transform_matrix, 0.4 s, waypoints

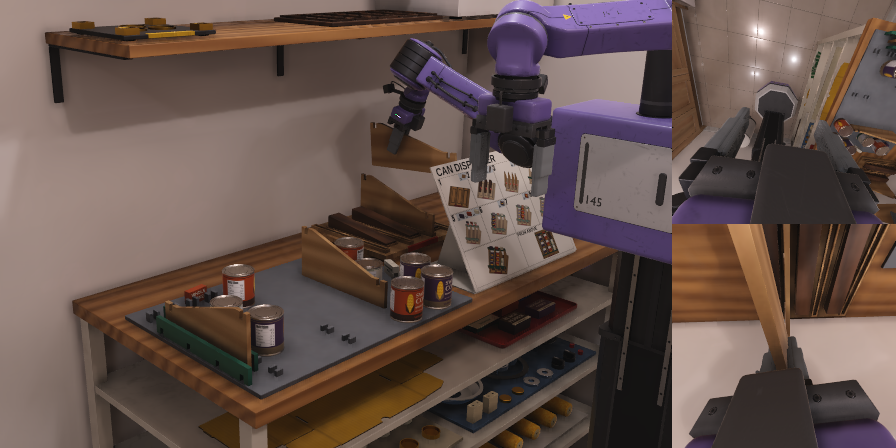R -136 -780 1110, 1 -37 -93, 99 15 -5, 13. L 489 -17 1288, 0 0 -100, 0 -100 0, 94. Base. Camera 1481 620 1599, -67 -67 -31, -71 70 1
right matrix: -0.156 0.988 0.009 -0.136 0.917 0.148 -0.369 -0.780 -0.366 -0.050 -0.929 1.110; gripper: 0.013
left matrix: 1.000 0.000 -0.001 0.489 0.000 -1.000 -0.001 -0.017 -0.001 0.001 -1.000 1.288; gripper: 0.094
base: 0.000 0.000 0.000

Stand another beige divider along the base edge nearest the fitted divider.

right matrix: -0.001 1.000 0.001 -0.196 0.910 0.001 -0.414 -0.814 -0.414 0.001 -0.910 1.040; gripper: 0.000
left matrix: 1.000 0.001 -0.001 0.489 0.001 -1.000 0.000 -0.017 -0.001 0.000 -1.000 1.288
